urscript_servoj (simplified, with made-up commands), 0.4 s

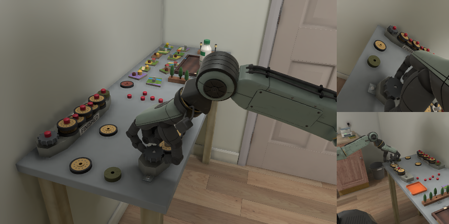R joints -25 -7 111 -13 -69 21, 502 166 777, 0 0 -100, 100 8 0, 31, tips 19 21 131, 22 89 131, 8 54 76, -14 51 67. Torso joints 654. Base. Camera 185 562 1198, 50 -70 -51, -80 -59 3
servoj([-0.4299, -0.1153, 1.9318, -0.2274, -1.2115, 0.3673])
rq_move(185)
set_thumb([0.019, 0.021, 0.131])
set_index([0.022, 0.089, 0.131])
set_middle([0.008, 0.054, 0.076])
set_ring([-0.014, 0.051, 0.067])
set_torso([0.654])
set_base([0.000, 0.000, 0.0000])

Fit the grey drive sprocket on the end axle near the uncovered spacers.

servoj([-0.4300, -0.1107, 1.9610, -0.2248, -1.2451, 0.3596])
rq_move(188)
set_thumb([0.020, 0.022, 0.131])
set_index([0.022, 0.090, 0.132])
set_middle([0.008, 0.053, 0.087])
set_ring([-0.013, 0.049, 0.078])
set_base([0.000, 0.000, -0.0001])
